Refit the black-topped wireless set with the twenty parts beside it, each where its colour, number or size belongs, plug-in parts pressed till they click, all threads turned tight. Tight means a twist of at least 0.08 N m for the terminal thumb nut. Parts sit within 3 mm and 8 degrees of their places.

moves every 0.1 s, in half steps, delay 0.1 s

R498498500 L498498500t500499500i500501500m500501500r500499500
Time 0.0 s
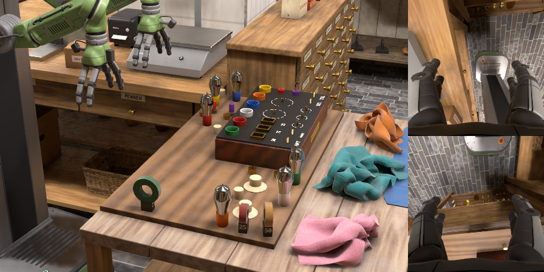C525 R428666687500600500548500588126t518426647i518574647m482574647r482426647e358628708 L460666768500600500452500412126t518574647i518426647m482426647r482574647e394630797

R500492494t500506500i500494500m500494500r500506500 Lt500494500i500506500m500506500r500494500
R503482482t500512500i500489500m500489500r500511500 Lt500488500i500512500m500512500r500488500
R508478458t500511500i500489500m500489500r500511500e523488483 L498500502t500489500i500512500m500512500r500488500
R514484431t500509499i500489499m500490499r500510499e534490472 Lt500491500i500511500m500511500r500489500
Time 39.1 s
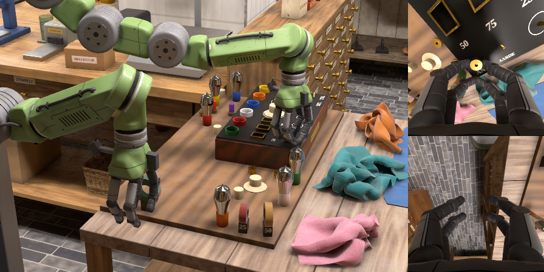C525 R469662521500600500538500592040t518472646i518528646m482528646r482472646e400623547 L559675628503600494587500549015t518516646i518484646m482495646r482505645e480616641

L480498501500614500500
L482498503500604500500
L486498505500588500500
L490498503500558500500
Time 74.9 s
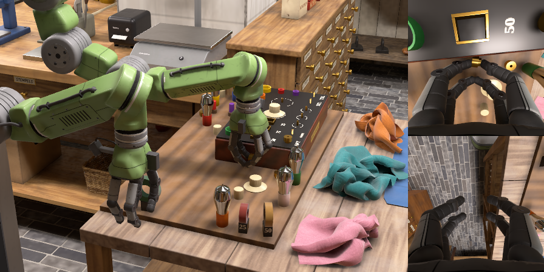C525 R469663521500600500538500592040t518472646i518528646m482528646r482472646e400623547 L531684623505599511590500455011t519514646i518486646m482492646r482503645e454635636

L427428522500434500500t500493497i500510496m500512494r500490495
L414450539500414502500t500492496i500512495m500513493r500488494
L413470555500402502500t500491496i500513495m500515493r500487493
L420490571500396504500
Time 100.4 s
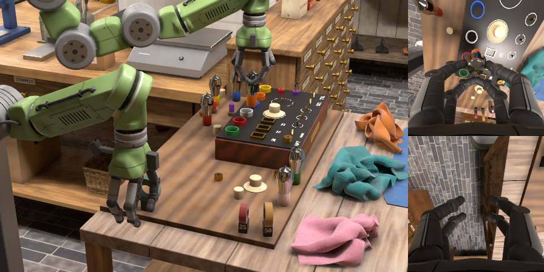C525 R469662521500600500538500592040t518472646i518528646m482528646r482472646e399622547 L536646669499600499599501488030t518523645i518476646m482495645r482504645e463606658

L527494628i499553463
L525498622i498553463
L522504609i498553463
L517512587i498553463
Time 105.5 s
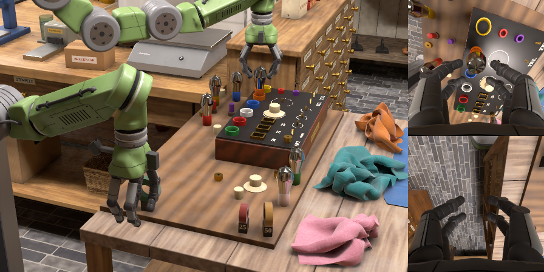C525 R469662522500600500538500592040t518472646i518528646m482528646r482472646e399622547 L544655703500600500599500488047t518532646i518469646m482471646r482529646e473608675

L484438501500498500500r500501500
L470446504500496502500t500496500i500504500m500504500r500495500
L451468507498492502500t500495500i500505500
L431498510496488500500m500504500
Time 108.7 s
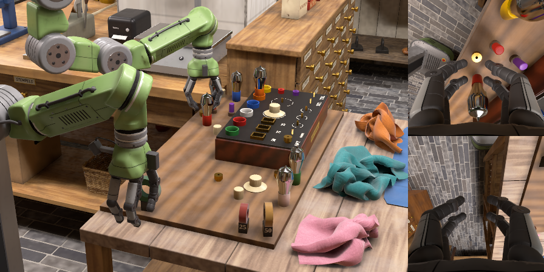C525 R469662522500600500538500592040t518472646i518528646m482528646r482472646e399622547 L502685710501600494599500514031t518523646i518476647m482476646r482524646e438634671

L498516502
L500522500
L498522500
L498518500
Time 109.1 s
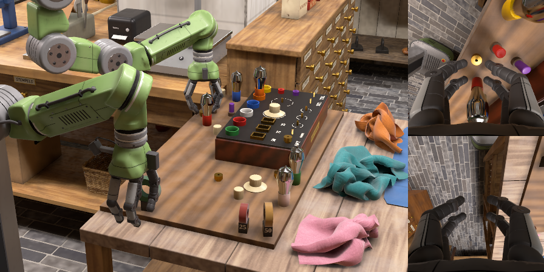C525 R469662522500600500538500592040t518472646i518528646m482528646r482472646e399622547 L502689710501600493599500514031t518523646i518476647m482476646r482524646e439636671

L498514500
L498508498t500499500i500501500m500501500r500499500
L498504498t500496500i500505500m500504500r500495500
hold
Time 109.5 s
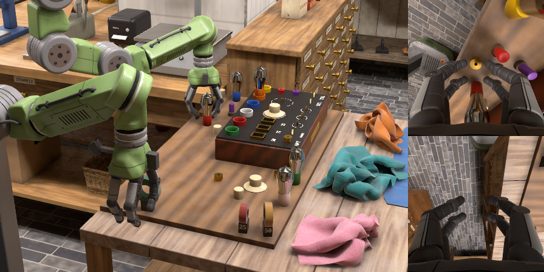C525 R469662522500600500538500592040t518472646i518528646m482528646r482472646e399622547 L502692710501600493599500514030t518523646i518477646m482477646r482523646e438637671

Lt500496500i500505500m500504500r500495500
Lt500496500i500505500m500504500r500495500
Lt500496500i500505500m500504500r500495500
Lt500499500i500502500m500504500r500495500
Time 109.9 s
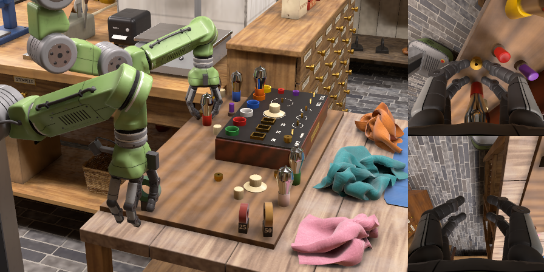C525 R469662522500600500538500592040t518472646i518528646m482528646r482472646e399622547 L502692710501600494599500514021t518519646i518482647m482481646r482518646e438637671

Lt500501500i500500499m500504500r500495500
Lm500504500r500495500
Lm500504500r500495500
Lm500504500r500495500
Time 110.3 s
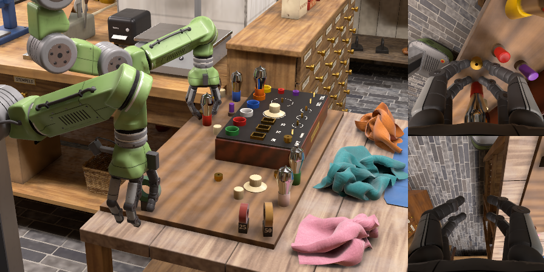C525 R469662522500600500538500592040t518472646i518528646m482528646r482472646e399622547 L502692710501600494599500514021t518519647i518482646m482486646r482511647e438637671

Li500499500m500504500r500495500
Lm500505500r500495500
Lm500505500
Lm500505500
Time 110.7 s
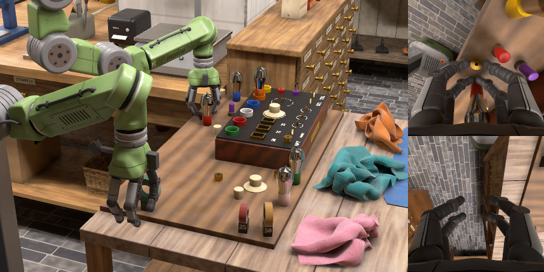C525 R469662522500600500538500592040t518472646i518528646m482528646r482472646e399622547 L502692710501600494599500514022t518519647i518481646m482491647r482506647e438637671

Lt500499500m500501499r500498499
Lt500495498i500507498m500506497r500492496
Lt500496500i500503500m500504499r500498499
Lt501500500i500499500m500502500
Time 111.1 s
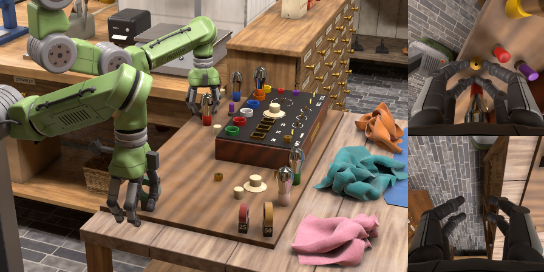C525 R469662522500600500538500592040t518472646i518528646m482528646r482472646e399622547 L502692710501600493599500514019t518517646i518482646m482492646r482505646e438637671

Lt500497499i500504499m500506498r500494498
Lt500493497i500511496m500511494r500488494
Lt500490496i500515494m500515492r500484492
L496496500i500514495m500514493
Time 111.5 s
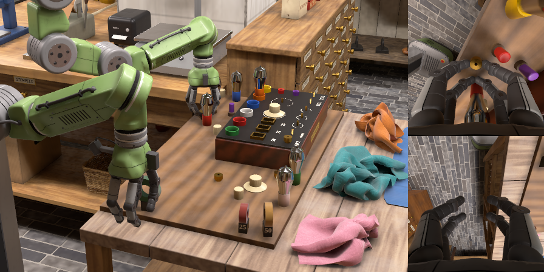C525 R469662522500600500538500592040t518472646i518528646m482528646r482472646e399622547 L502692710501600493599500514017t518517646i518483646m482493646r482504646e438637671

L496480500m500514493
L498460500
L498434498t500494498i500508498m500510496r500489495
L498414498t500497499i500504499m500506498r500493497
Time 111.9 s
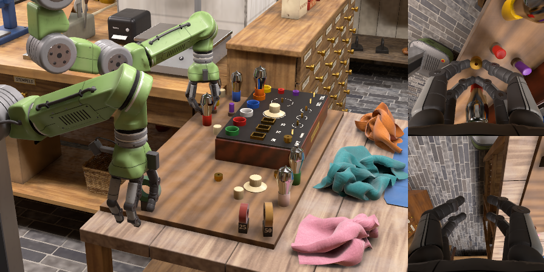C525 R469662522500600500538500592040t518472646i518528646m482528646r482472646e399622547 L502685710501600494599500514017t518516646i518484646m482493646r482504646e439634671

L500408496500494500500t500496499i500505498m500507497r500492497
L505414490498488500500t500495498i500508497m500509496r500491496
L519428475498470500500t500494498i500509497m500510495r500489495
L536440460500448500500t500493498i500510497m500511495r500488495
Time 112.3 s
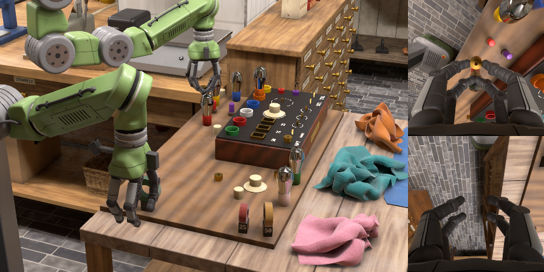C525 R469662522500600500538500592040t518472646i518528646m482528646r482472646e399622547 L504668708502600493597500524017t518517646i518483646m482493646r482505647e440624671

L551456443500426500500m500512495r500487494
L562468432500410500500t500492497i500512496m500513494r500486493
L566480426498404500500t500491496i501513495m500515493r500485492
L566488426498402498500
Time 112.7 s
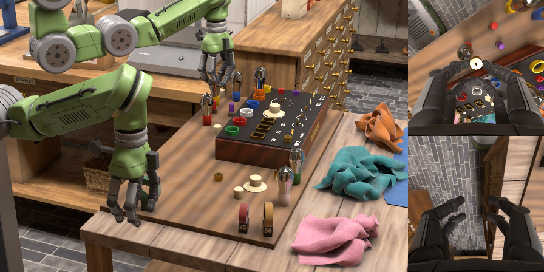C525 R469662522500600500538500592040t518472646i518528646m482528646r482472646e399622547 L517661695505600496567500574017t518516646i518484646m482493646r482504646e445616667

L566496426500400498500t500491497i501514495
L566500426500400500500i501514495
L566502426500402498500e548482473
Re502498498 L568504426500402498500e552494473
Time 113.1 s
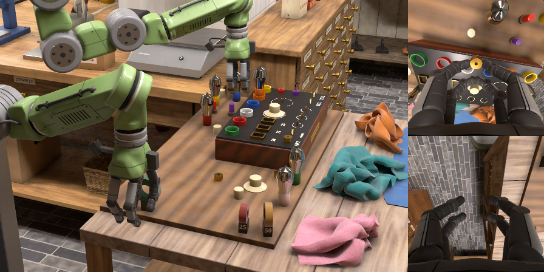C525 R469662522500600500538500592040t518472646i518528646m482528646r482472646e399622547 L531661680506600500502499600016t518516646i518484646m482493646r482504646e453611661

L568508426498402498500
L568506426498402498500
L566506426500400498500
L566506426500400498500
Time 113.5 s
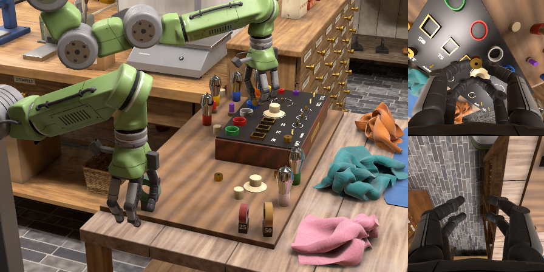C525 R469662522500600500538500592040t518472646i518528646m482528646r482472646e399622547 L546663665504600505437499578016t518516646i518484646m482493646r482504646e466606655

L564508430500406498500
L562508434500412498500
L551508445500426496500
L537508458500442496500
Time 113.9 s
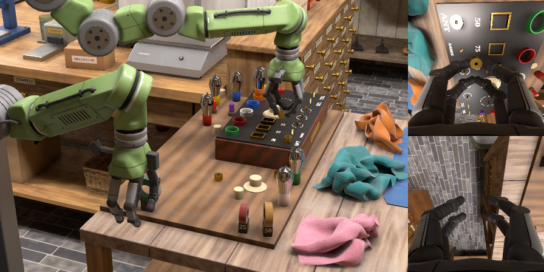C525 R469662521500600500538500592040t518472646i518528646m482528646r482472646e399622547 L559665651501600507404499527016t518516646i518484646m482493646r482504646e481597648

L519514477498466498500
L506522492498486498500
L498518500t500492497i501511496m500513494r500487494
Lt500495498i501507498m500509496r500491496
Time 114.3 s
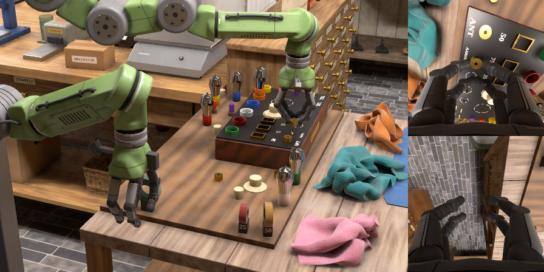C525 R469662521500600500538500592040t518472646i518528646m482528646r482472646e399622547 L562669648500600507401500511016t518516646i518484646m482493646r482504646e485595647

L496498500t500496498i501505498m500507497r500493497
Lt500496499i501505498
L496498500i501505498
Li501506498
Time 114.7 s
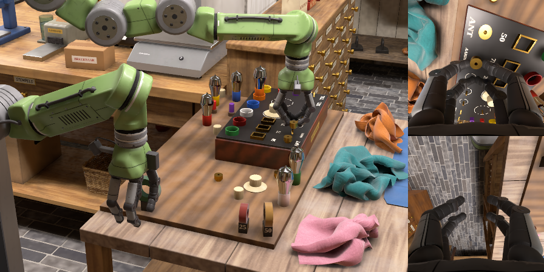C525 R469662522500600500538500592040t518472646i518528646m482528646r482472646e399622547 L562670648501600507401500512018t518517646i518483646m482493646r482504647e484596647

Li502506498
Li502506498
Li502506498
Li502506498
L494498502i502506498
L494498504502500500500i502506498e502506500
L494500504i502506498e504512500
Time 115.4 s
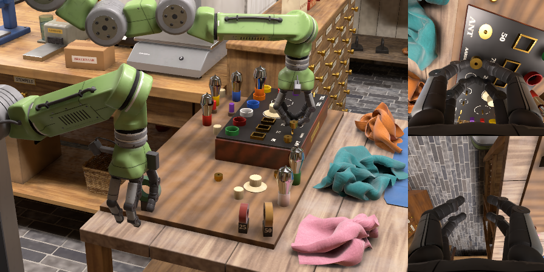C525 R469662522500600500538500592040t518472646i518528646m482528646r482472646e399622547 L562670649501600507401500512018t518517647i518483646m482493646r482504647e484596647

L496502502i502506498
L494504500i502506498
L494506500i502506498
L494508500i502506498
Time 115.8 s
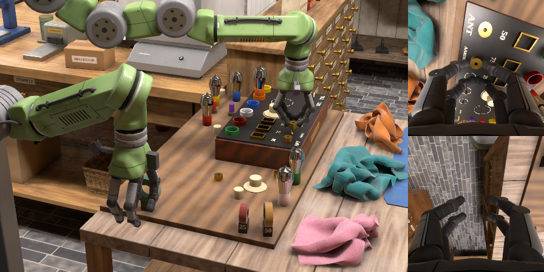C525 R469662521500600500538500592040t518472646i518528646m482528646r482472646e399622547 L562671649501600508401500512018t518517647i518483646m482493646r482504647e484599647

L496508500i502506498
L496510500i502506498
L498512500i502506498
L500510498500518500500i502506498
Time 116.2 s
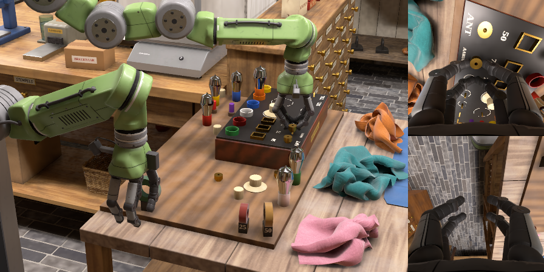C525 R469662521500600500538500592040t518472646i518528646m482528646r482472646e399622547 L562673649501600508401500512018t518517647i518483646m482493646r482504647e484600647

L502504498500544500500i502506498
L506502496500572500500i502505499
L508502492500592500500i502505499
L509500490500602500500t500495498i502507498m500509496r500491496
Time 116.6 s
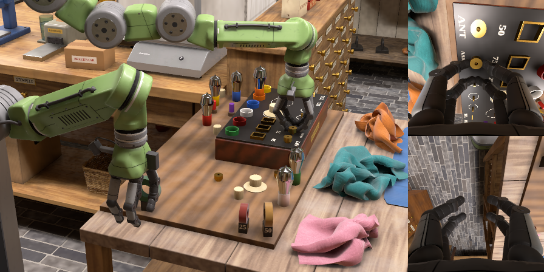C525 R469662522500600500538500592040t518472646i518528646m482528646r482472646e399622547 L564674649503600507412500547017t518516646i518483646m482493646r482504647e485603647

L507500486500606500500t500494498i502509497m500510496r500490495
L505500484502606500500t500493497i502510496m500512495r500488494
L501500484502606500500t500492497i502512496m500513494r500487494
L497500484500606500500t500491497i502513496m500514494r500486493
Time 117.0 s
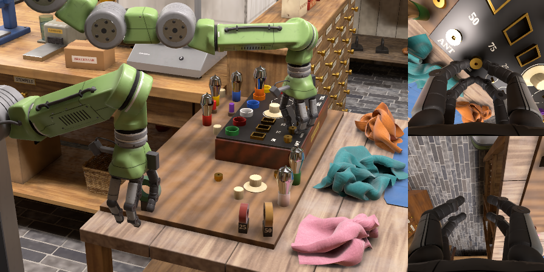C525 R469662522500600500538500592040t518472646i518528646m482528646r482472646e399622547 L566674646506600504458499591017t518516646i518483646m482493646r482504646e484605647

L495500484500608500500i502514495m500515492r500485492
L491500483500608500500i503514495
L489500485502606500500i503514495m500515493
L487500487500594500500t500491496i503514495
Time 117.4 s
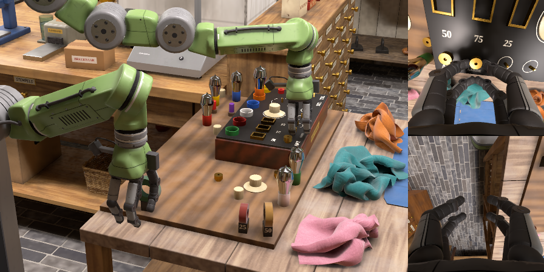C525 R469662521500600500538500592040t518472646i518528646m482528646r482472646e399622547 L566674642507600498541499591016t518515646i518483646m482493646r482504646e484609646

L486500491500578500500i503514495
L490500495500550500500i503514495
Li503514495
Li503514495
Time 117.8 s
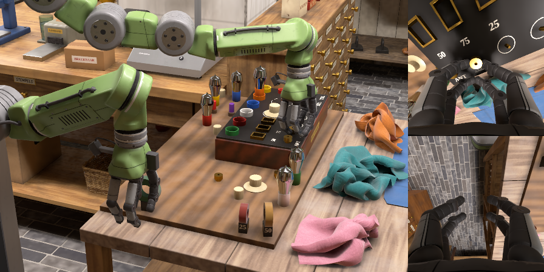C525 R469662521500600500538500592040t518472646i518528646m482528646r482472646e399622547 L565674640505600495578499562015t518515646i518484646m482493646r482504646e484610646

Li503514495
Lt500492497i503512496m500514494r500486493
Lt500497499i501506499m500506498r500494498
Lt500501500i500500501m500499500r500501500
L494500502500500500500t500501500i500499500
Lt500502500i500499500m500499500r500501500
Li500498499m500498499r500502499
Lt500503500i500496500m500496500r500504500
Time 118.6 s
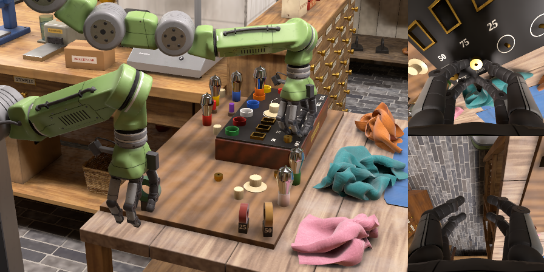C525 R469662521500600500538500592040t518472646i518528646m482528646r482472646e399622547 L564675641505600495579499562020t518518646i518481646m482491647r482506647e484610646

Lt500508500i500490500m500486500r500514500
Li500492500r500516500
Lt500504500i500496500
Lt500499500i500501500
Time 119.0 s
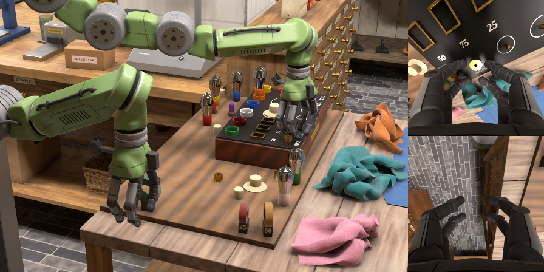C525 R469662522500600500538500592040t518472646i518528646m482528646r482472646e399622547 L564675641505600495579499562036t518525646i518473646m482479647r482519646e484610646

L498494502500480500500i500503500r500503500
L500488508500450500500i500503500
L501488512500420500500
L501494514500398500500
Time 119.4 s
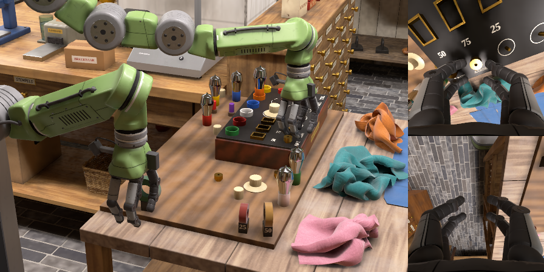C525 R469662521500600500538500592040t518472646i518528646m482528646r482472646e399622547 L565674641505600496568499574032t518524646i518475646m482477647r482523646e484609646

L501496516500384500500
L499496516500380500500
L495496516500380498500e500496500
L489498515500380498500e500504500
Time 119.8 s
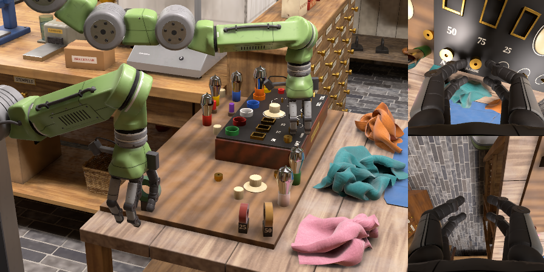C525 R469662522500600500538500592040t518472646i518528646m482528646r482472646e399622547 L566673645507600501497500600031t518523646i518476646m482477647r482523646e484606647

L487500513500380500500e500506498
L485496511500380500500e504496498
L481498509500380500500e502496498
L482496507500380498500e502494500
